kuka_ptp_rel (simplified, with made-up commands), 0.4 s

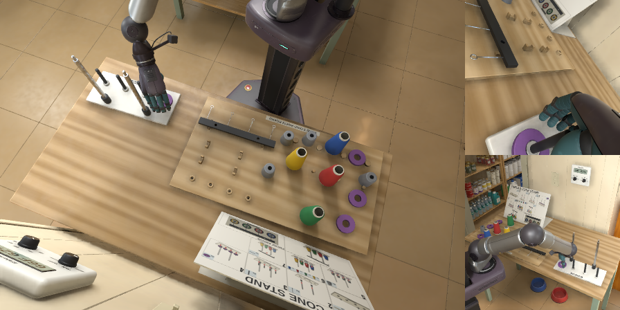R joints 59 60 40 91 6 39 -98, 525 -143 44, 0 1 -100, 52 85 1, 69, tips 15 5 124, 21 89 126, 4 88 126, -12 89 121, -27 89 109. Torso joints 754. Base. Camera 764 361 871, -27 -20 -94, -65 76 2

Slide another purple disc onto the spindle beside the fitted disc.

PTP_REL {A1 -3.58, A2 -6.31, A3 2.67, A4 8.80, A5 2.72, A6 -6.87, A7 5.69}
GRIP(68.3)
